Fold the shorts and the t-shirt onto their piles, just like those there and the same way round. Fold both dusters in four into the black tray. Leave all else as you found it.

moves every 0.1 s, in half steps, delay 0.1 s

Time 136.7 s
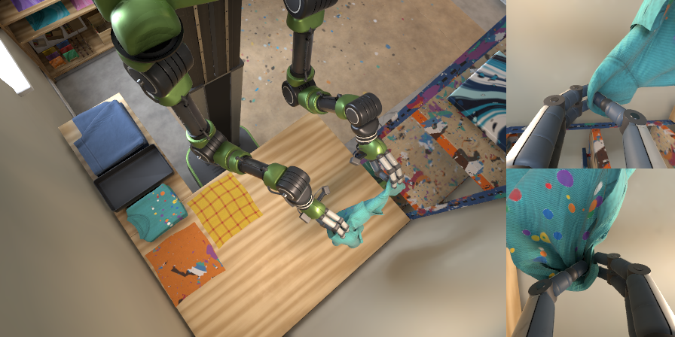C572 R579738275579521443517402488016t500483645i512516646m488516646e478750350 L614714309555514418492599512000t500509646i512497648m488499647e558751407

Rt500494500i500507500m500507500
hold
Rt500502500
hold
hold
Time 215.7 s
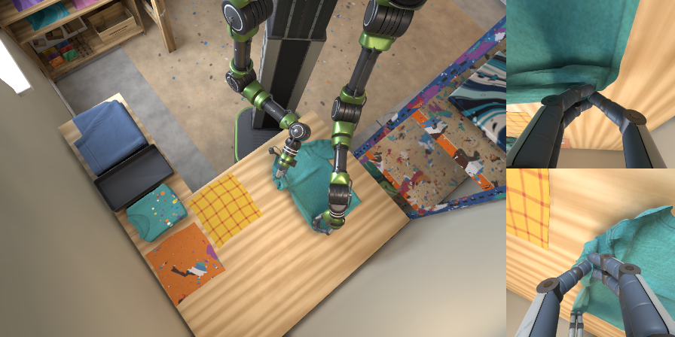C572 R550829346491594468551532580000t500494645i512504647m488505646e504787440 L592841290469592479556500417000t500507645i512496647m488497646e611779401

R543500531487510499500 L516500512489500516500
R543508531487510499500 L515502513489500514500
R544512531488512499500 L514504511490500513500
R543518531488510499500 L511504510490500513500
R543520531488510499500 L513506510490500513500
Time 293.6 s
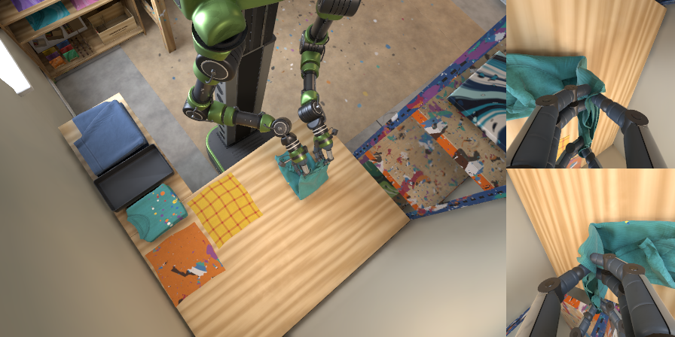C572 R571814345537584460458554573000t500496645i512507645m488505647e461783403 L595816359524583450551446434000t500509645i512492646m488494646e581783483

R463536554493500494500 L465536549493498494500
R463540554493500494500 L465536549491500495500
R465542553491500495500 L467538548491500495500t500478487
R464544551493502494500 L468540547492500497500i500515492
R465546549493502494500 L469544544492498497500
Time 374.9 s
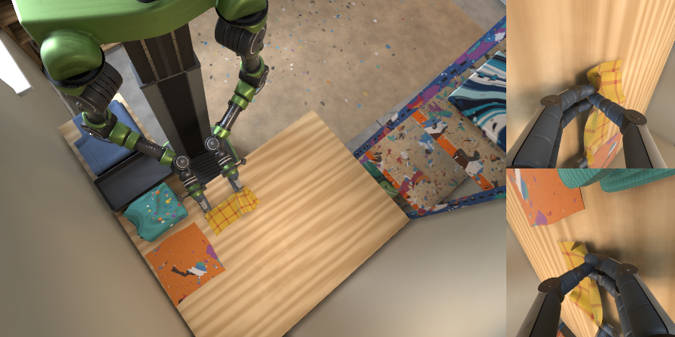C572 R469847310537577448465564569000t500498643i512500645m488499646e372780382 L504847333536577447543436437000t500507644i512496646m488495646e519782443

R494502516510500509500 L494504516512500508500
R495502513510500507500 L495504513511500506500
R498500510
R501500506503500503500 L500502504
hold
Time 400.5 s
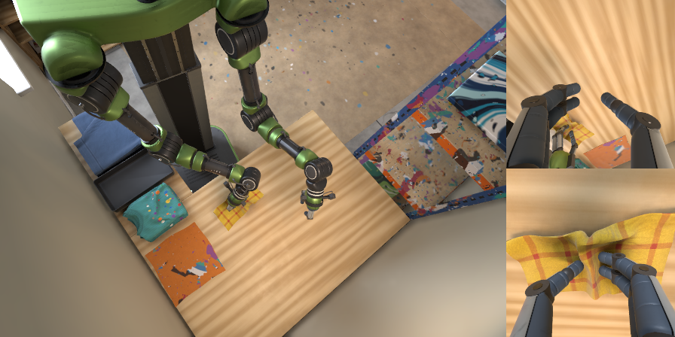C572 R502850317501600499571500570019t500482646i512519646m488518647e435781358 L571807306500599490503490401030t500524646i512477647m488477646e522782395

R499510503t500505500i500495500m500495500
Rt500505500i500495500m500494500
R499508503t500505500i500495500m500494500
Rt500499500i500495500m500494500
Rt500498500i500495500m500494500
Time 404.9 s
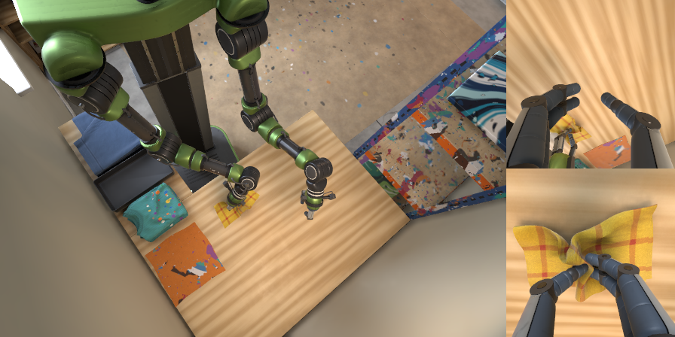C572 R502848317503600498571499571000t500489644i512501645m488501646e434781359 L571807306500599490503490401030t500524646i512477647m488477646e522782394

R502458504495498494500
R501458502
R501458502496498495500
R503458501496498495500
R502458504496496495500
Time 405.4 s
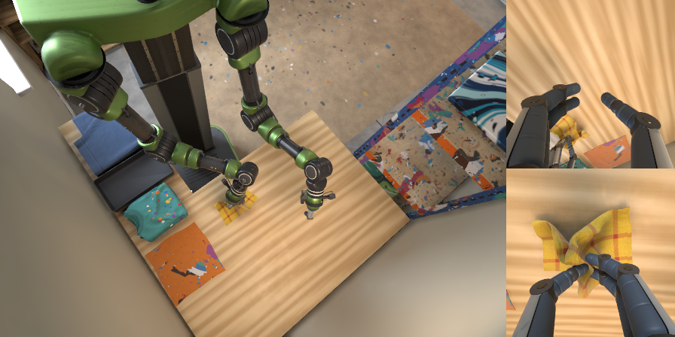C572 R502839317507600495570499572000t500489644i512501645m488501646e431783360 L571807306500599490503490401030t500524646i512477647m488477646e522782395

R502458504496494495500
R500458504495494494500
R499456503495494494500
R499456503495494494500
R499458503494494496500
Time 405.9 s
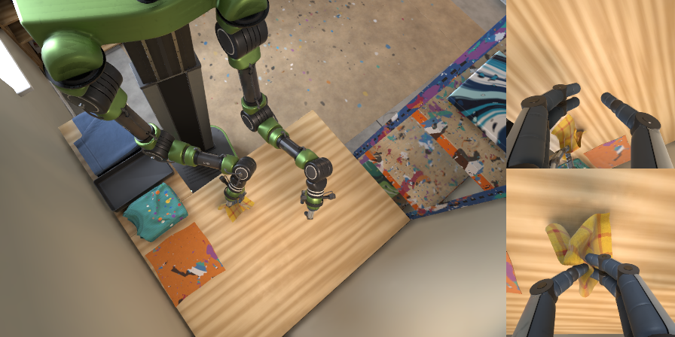C572 R502829317512599492567498575000t500489644i512501645m488501646e428783361 L571807306500599490503490401030t500524646i512477647m488477646e522782395

R499458503494494496500
R499458503494494496500
R499458503496494495500
R500458504496496495500
R499458503496496495500
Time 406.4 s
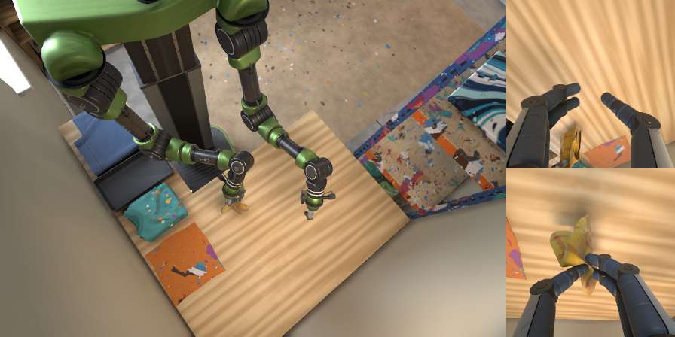C572 R502820318516598489563499578000t500489644i512501645m488501646e426784362 L571807306500599490503490401030t500524646i512477647m488477646e522782395

R501464502497496497500
R501472502497496497500
hold
R502494504
hold
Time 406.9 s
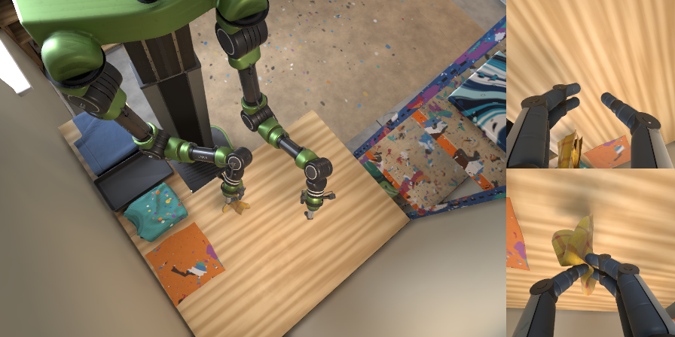C572 R502814317518597487561499579000t500489644i512501645m488501646e425784363 L571807306500599490503490401030t500524646i512477647m488477646e522782395

hold
hold
hold
hold
hold
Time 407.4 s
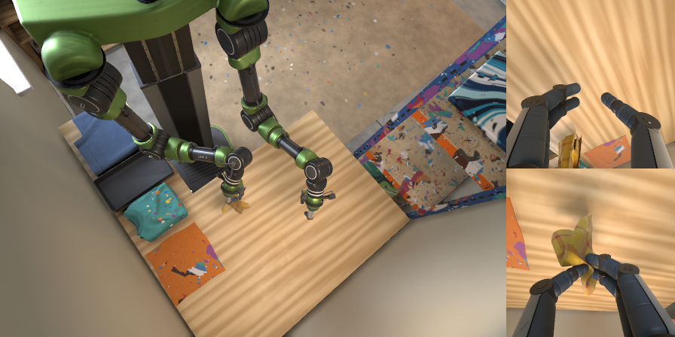C572 R502813318518597487561499579000t500489644i512501645m488501646e425784363 L571807306500599490503490401030t500524646i512477647m488477646e522782395

hold
hold
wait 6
R498490501498496501500
R492480497494492501500
R481466491492484501500
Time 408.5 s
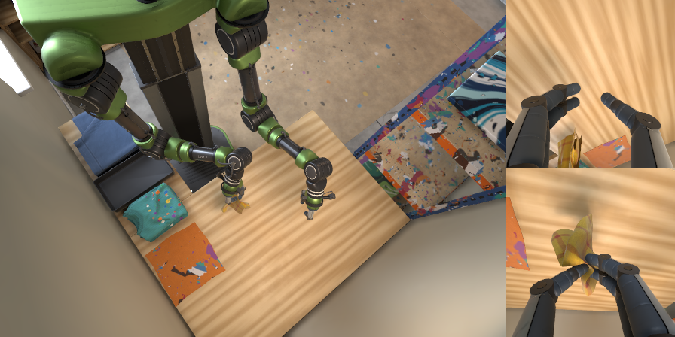C572 R501813318518597487561499579000t500489644i512501645m488501646e425784363 L571807306500599490503490401030t500524646i512477647m488477646e522782395

R470458487487480501500
R461454482487478501500
R455456478487478501500
R450462476487478501500
R449466475488478503500
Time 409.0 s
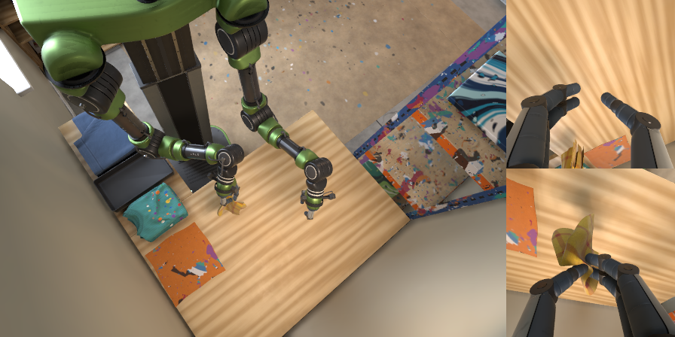C572 R495805314520596482550506587000t500489644i512501645m488501646e419785364 L571807306500599490503490401030t500524646i512477647m488477646e522782395

R447472475488480503500
R447476474487480506500
R445480474487480510500
R445482474487478515500
R445484474488478516500
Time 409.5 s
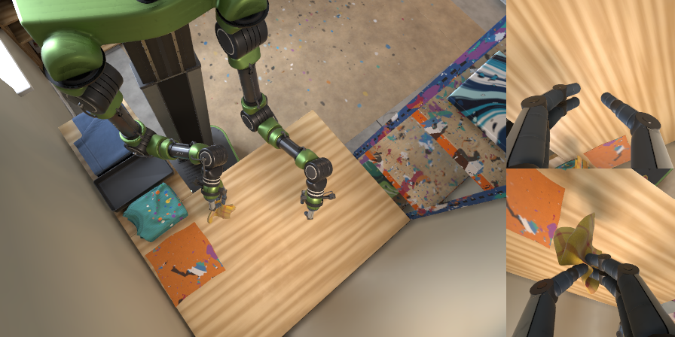C572 R484798308520595478536514592000t500489644i512501645m488501646e410787366 L571807306500599490503490401030t500524646i512477647m488477646e522782395

R444486473488478516500
R442488473489480516500
R441490472489482516500
R442490473489482514500
R442492473489482514500
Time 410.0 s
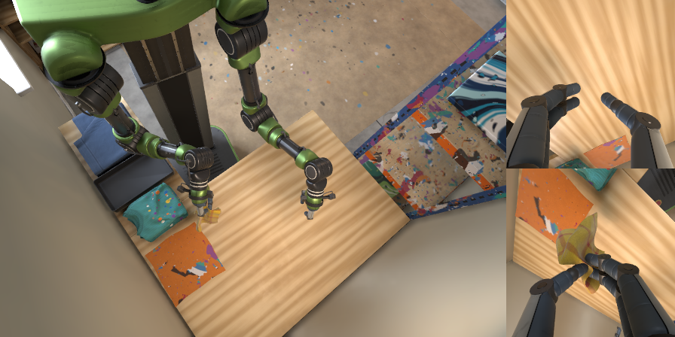C572 R471795302513595473519525595000t500489644i512501645m488501646e402787370 L571807306500599490503490401030t500524646i512477647m488477646e522782394

R442492473490484513500
R439492472490484513500
R439494472492486512500
R439494472490486513500
R440496474492486512500
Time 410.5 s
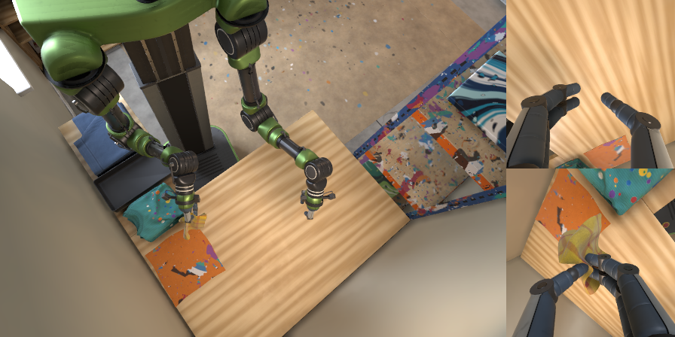C572 R458793295508594468504532595000t500489644i512501645m488501646e395786375 L571807306500599490503490401030t500524646i512477647m488477646e522782394

R443496475491486510500
R451498478493488510500
R462498484493490508500
R479500492
hold
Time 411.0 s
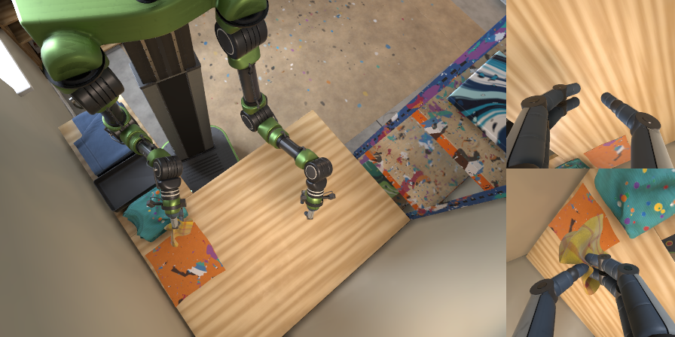C572 R447792289504593464493537593000t500489644i512501645m488501646e391785382 L571807306500599490503490401030t500524646i512477647m488477646e522782394

hold
hold
hold
hold
hold
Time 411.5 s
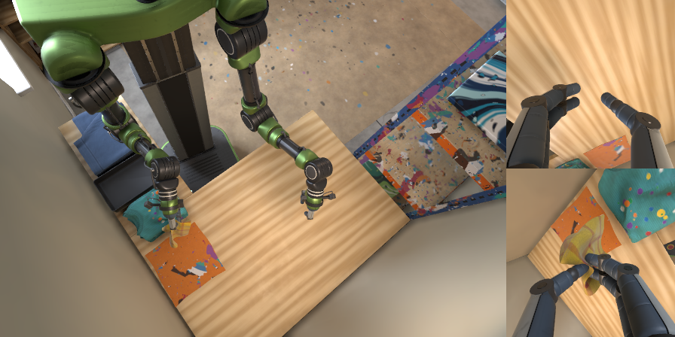C572 R445792289503593463492538592000t500489644i512501645m488501646e390784383 L571807306500599490503490401030t500524646i512477647m488477646e522782394

hold
B500501495
B501504486
B502507475
R503500503 B502510466
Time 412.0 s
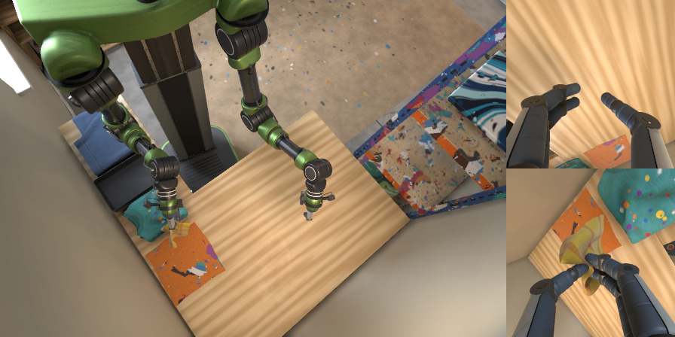C572 R444792289503593463493538592000t500489644i512501645m488501646e390784384 L570807304500599490502490401030t500524646i512477647m488477646e522782393

B503512457
B504514448
B505516439
B505519432
B505520426
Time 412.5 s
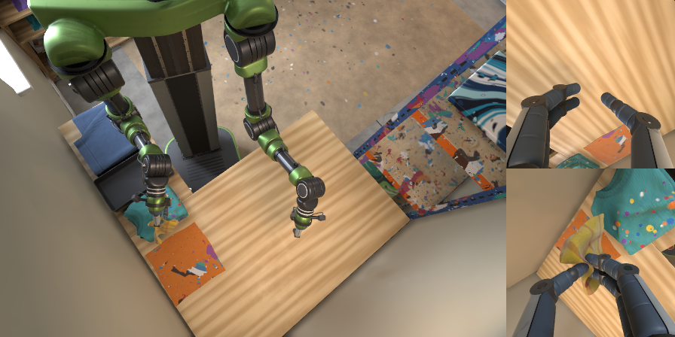C572 R431792292497593463508538592000t500489644i512501645m488501646e393785394 L558807286499599490486490402030t500524646i512477647m488477646e525782382

B506521422
B506522418
B507523415
B507523414
B507523414
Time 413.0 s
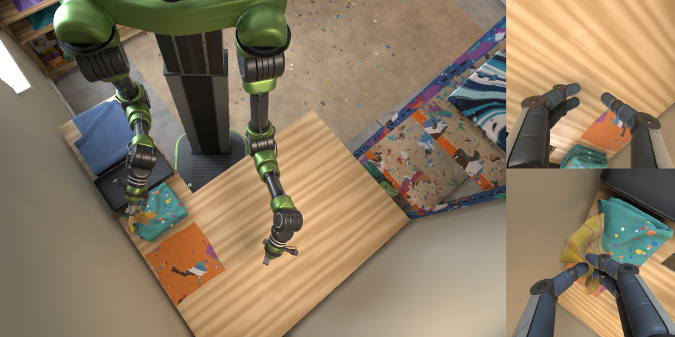C572 R409792302486593465534538586000t500489644i512501645m488501646e402785411 L530807261496599491459490409030t500524646i512477647m488477646e525782362

B506523416
B505524417
B505523423
B505520429
B505517434
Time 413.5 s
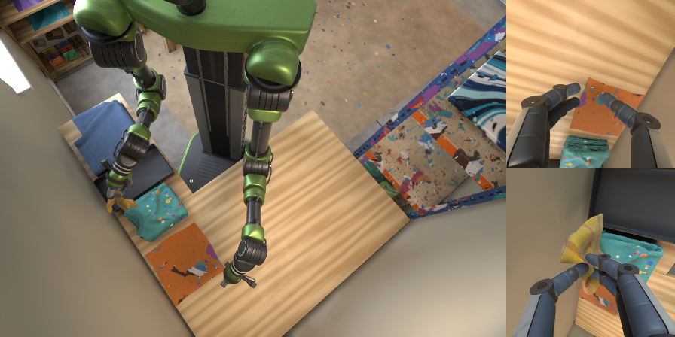C572 R392793316477593471557537573000t500489644i512501645m488501646e417784427 L495808243493600493434490425030t500524646i512477647m488477646e519783344

B505515442
B504513449
B504511458
B503509468
B502506479
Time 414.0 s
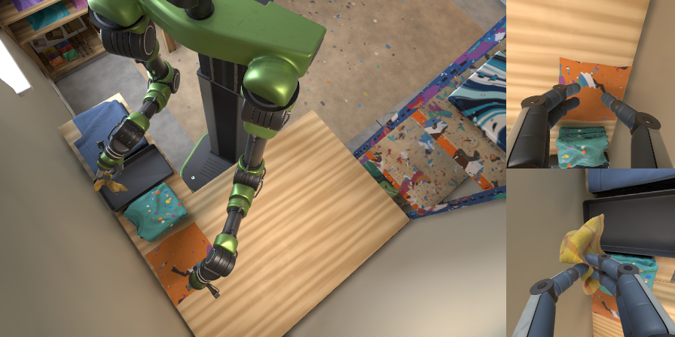C572 R382792332471593476571537560000t500489644i512501645m488501646e429784435 L468808239492599494421490440030t500524646i512477647m488477646e512783333

B501503489
hold
hold
hold
hold
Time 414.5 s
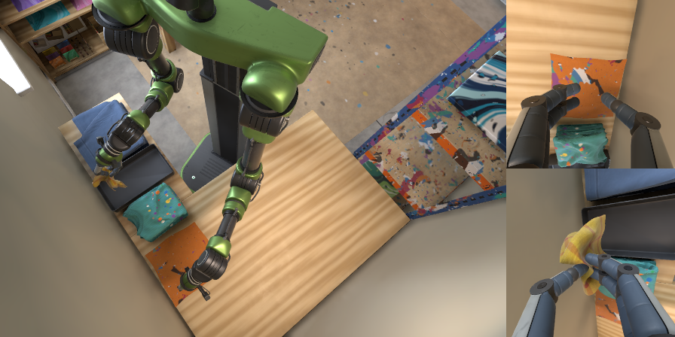C572 R380792335470593477573538557000t500489644i512501645m488501646e431784436 L463808238492599494418490443030t500524646i512477647m488477646e511783330

hold
hold
L502500504
hold
hold
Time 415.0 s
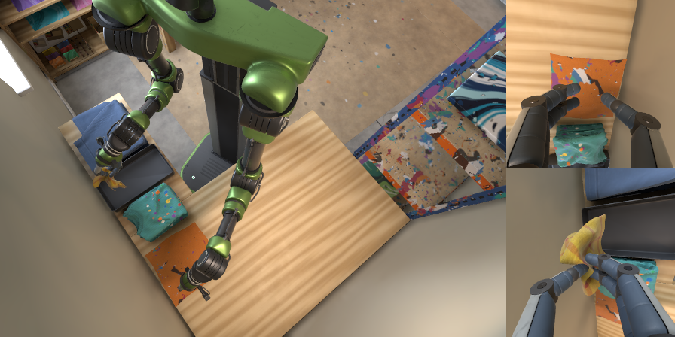C572 R380792335470593477573538557000t500489644i512501645m488501646e431784436 L463808238492599494418490443030t500524646i512477647m488477646e511783330

hold
hold
hold
hold
hold
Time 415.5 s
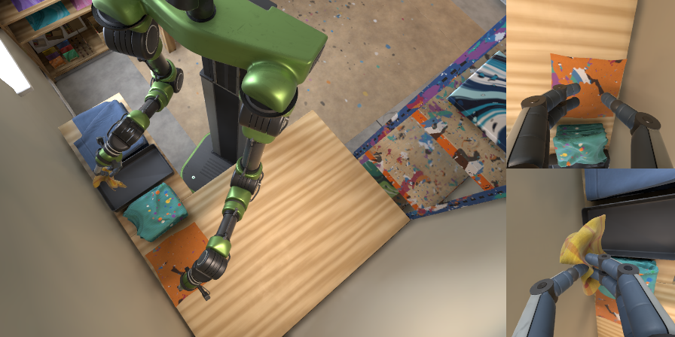C572 R380792335470593477573538557000t500489644i512501645m488501646e431784436 L463808238492599494418490443030t500524646i512477647m488477646e511783330

hold
hold
hold
R498506501
R495512498
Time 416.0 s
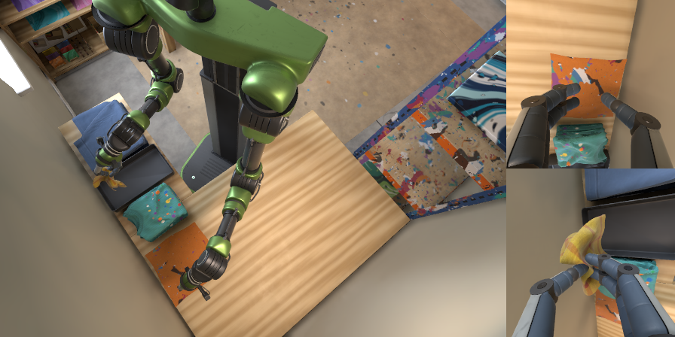C572 R380792335470593477573538557000t500489644i512501645m488501646e431784436 L463808238492599494418490443030t500524646i512477647m488477646e511783330

R489522496
R487528495501500497500
R484534494
R482534493501502497500
R482536493
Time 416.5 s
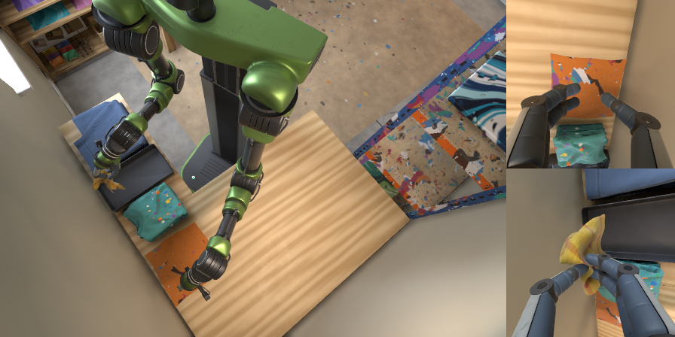C572 R377797333471593478574536557000t500489644i512501645m488501646e432784435 L463807238492599494418490443030t500524646i512477647m488477646e511783330

R483534492
R484534494502500499500
R486536493
R486536493501500497500
R486536493
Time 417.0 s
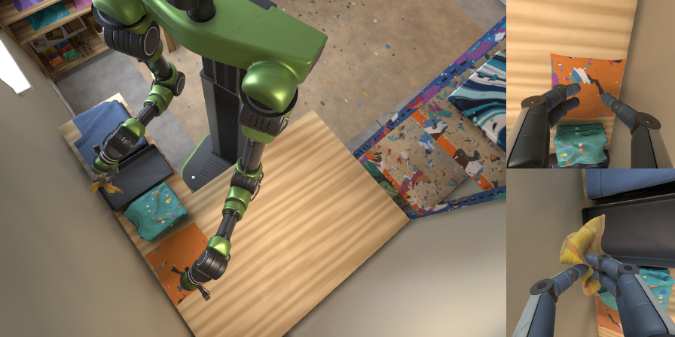C572 R374804331472594479574535557000t500489644i512501645m488501646e433784433 L463807238492599494418490443030t500524646i512477647m488477646e511783330

R488536492
R489536494500502500500
R489538494
R489536494
R489538494
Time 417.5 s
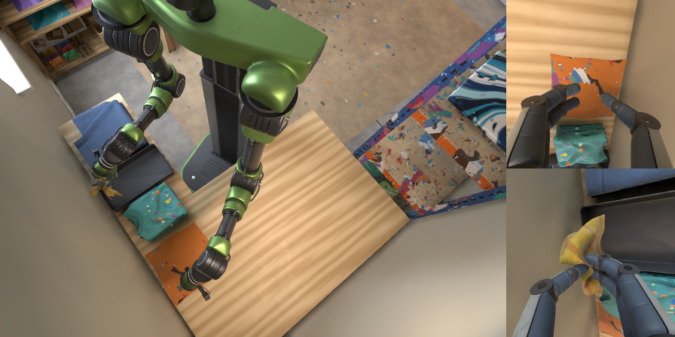C572 R371811329473594479575534557000t500489644i512501645m488501646e433784431 L463807238492599494418490443030t500524646i512477647m488477646e511783330

R490538493
R491538495
R494538496
R497538499498500501500
R501540502497500503500
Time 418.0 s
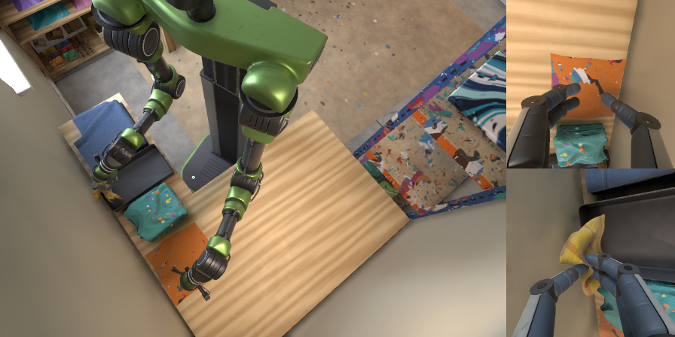C572 R369819328473594479575534557000t500489644i512501645m488501646e433785430 L463808238492599494418490443030t500524646i512477647m488477646e511783330

R508538507496500506500
R515536513494498507500
R521534517494500507500
R523532518494500507500
R523532518493500510500
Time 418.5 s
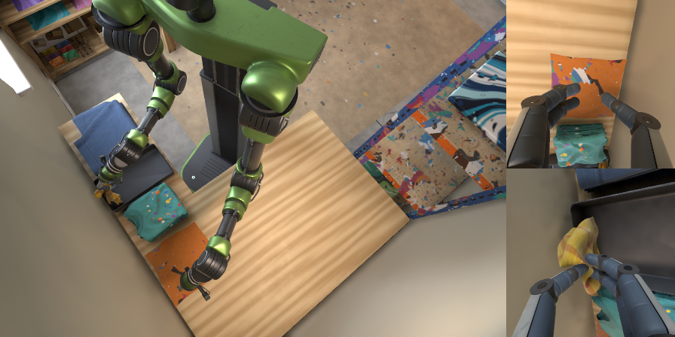C572 R371826329469592476573539556000t500489644i512501645m488501646e434784434 L463807238492599494418490443030t500524646i512477647m488477646e511783330

R523532518493500510500
R523532518493500508500
R523530518493500508500
R524530520494500507500
R524528520494500507500
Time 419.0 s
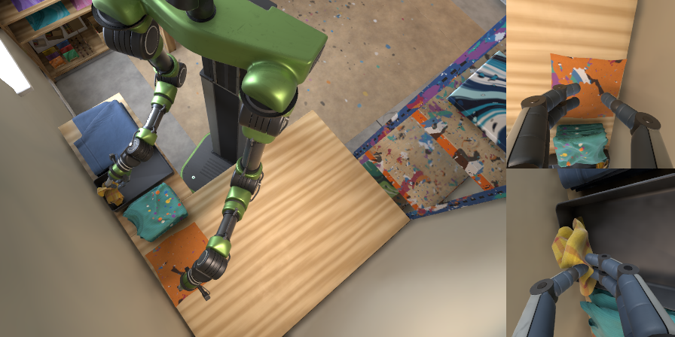C572 R375833332463589472571546553000t500489644i512501645m488501646e434782441 L463808238492599494418490443030t500524646i512477647m488477646e511783330

R521526517496500506500
R517520514
R510512509497500503500
hold
hold
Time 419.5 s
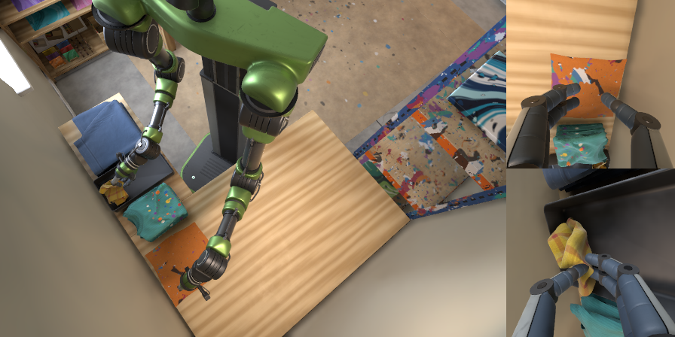C572 R378836335460587470569550552000t500489644i512501645m488501646e433780446 L463807238492599494418490443030t500524646i512477647m488477646e511783330

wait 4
R500502504
hold
hold
R502502504
hold
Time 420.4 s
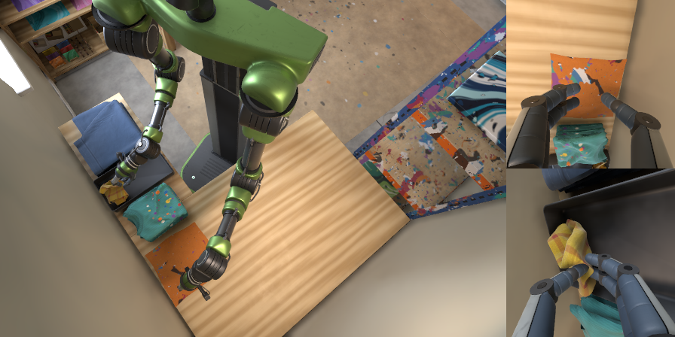C572 R378837335460587470569550552000t500489644i512501645m488501646e433780446 L463807238492599494418490443030t500524646i512477647m488477646e511783330

hold
R507506506
R510508509499500503500
R517514514498500505500
R523516518494500507500
R527518521493500508500
R527520521493500508500
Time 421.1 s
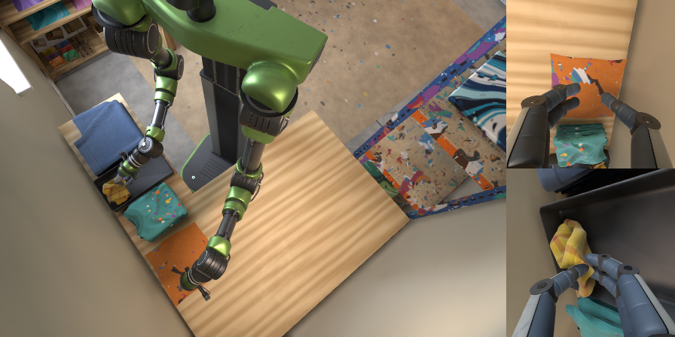C572 R380838337458585469568552552000t500489644i512501645m488501646e432779448 L463808238492599494418490443030t500524646i512477647m488477646e511783330

R527520521493500510500
R525520522493500510500
R525520522495500509500
R525520522494500507500
R525520522496500506500
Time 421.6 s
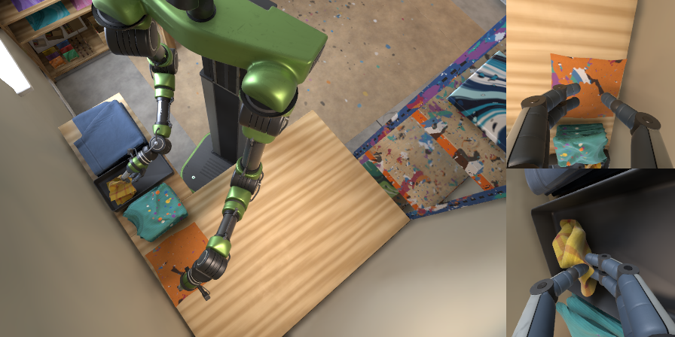C572 R385842341453581465564559549000t500489644i512501645m488501646e426778453 L463808238492599494418490443030t500524646i512477647m488477646e511783330

R525520522494500507500
R522518519
R517514514495500504500
R511508510
hold
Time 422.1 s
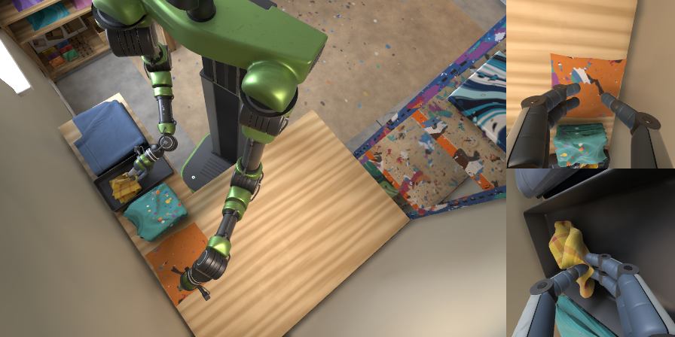C572 R389845344449577462562563547000t500489644i512501645m488501646e420777454 L463807238492599494418490443030t500524646i512477647m488477646e511783330

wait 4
Rt500520490i500487493m500484491
Rt500508496i500499497m500497496
Rt500495501i500514501m500513500
Rt500490502i500519502m500519501
Rt500487503i500519502m500520501
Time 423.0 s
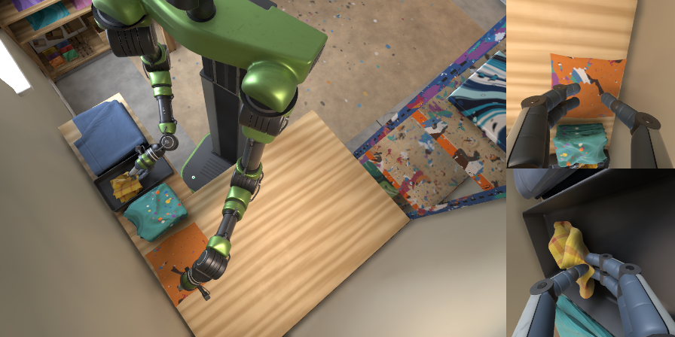C572 R390845345449577461561564546000t500490643i512504645m488503645e419777454 L463807238492599494418490443030t500524646i512477647m488477646e511783330

Rt500491502i500511501m500512501
Rt500497500i500504500m500504500
hold
hold
hold
Ri500499500
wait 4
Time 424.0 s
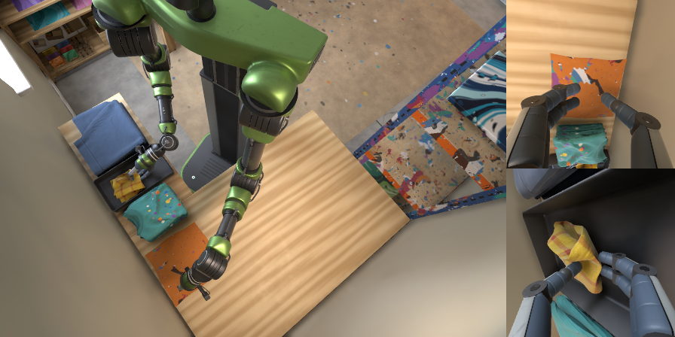C572 R390845345449577461561564546024t500479645i512520646m488520646e419777454 L463807238492599494418490443030t500524646i512477647m488477646e511783330

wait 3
R502502504502500499500
R501502506505500496500
R499502512507500492500
R498502514509500490500
R497504519510500487500
R497502519510500487500
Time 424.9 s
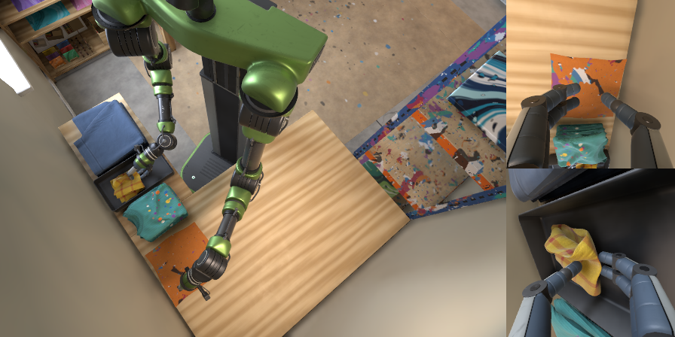C572 R389846347453581465564559549024t500479645i512520646m488520646e421776455 L463807238492599494418490443030t500524646i512477647m488477646e511783330

R496504520510502487500
R496502520510500487500
R496504520510500487500
R495502522510500487500
R495504522508500488500
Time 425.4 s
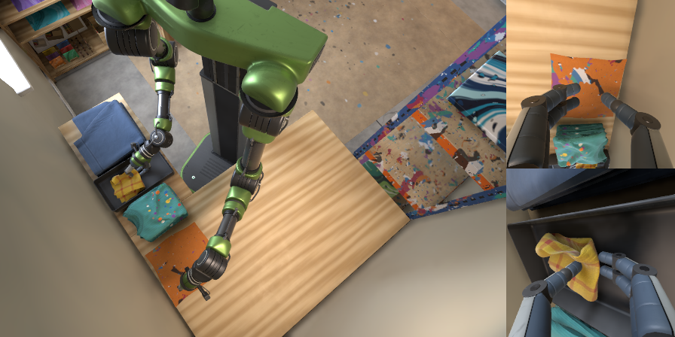C572 R388846350461587471569549553024t500479645i512520646m488520646e427775458 L463808238492599494418490443030t500524646i512477647m488477646e511783330

R495502522509500490500
R495504522509500490500
R495502522507500490500
R494504520506500493500
R496504515504500494500
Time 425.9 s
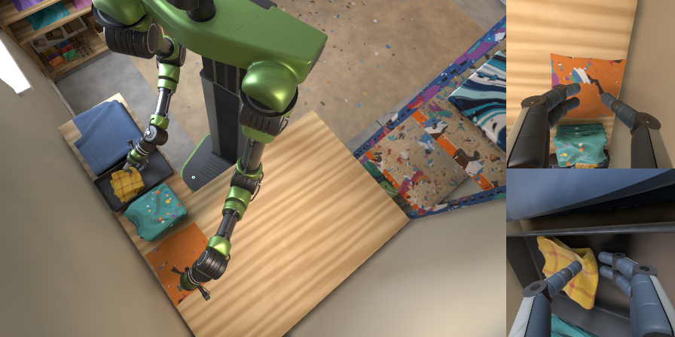C572 R386847355468592476573540555024t500479645i512520646m488520646e434774460 L463807238492599494418490443030t500524646i512477647m488477646e511783330

hold
R500502504
hold
hold
hold
R506490504t500497500i500503500m500503500
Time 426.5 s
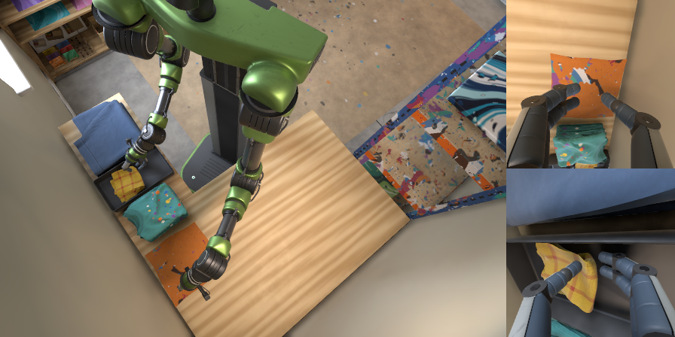C572 R385847356470593477574538556024t500479645i512520646m488520646e438773460 L463808238492599494418490443030t500524646i512477647m488477646e511783330

R508478503
R508458503
R508446499m500501500
R509438491
R514438483
